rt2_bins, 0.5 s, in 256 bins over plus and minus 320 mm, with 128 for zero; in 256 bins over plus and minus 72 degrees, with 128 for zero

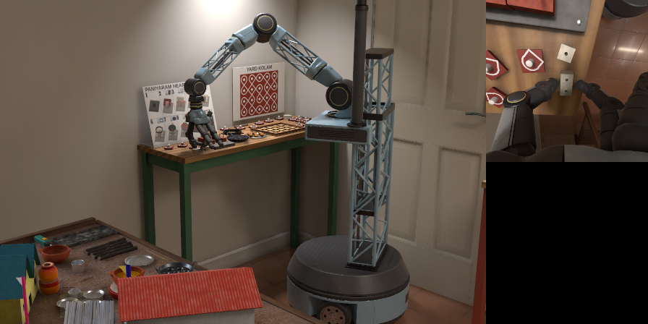R 668 342 36, -5 2 -100, -93 36 5, 31, tips 0 -28 176, 30 125 157, 0 26 178, -30 124 157. Base. Camera -699 3164 770, 36 -90 -25, -93 -37 0

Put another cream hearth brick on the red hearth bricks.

0 128 128 125 128 128 128 224 128 130 128 128 128 128 128 126 128 128 128 128 128 128 128
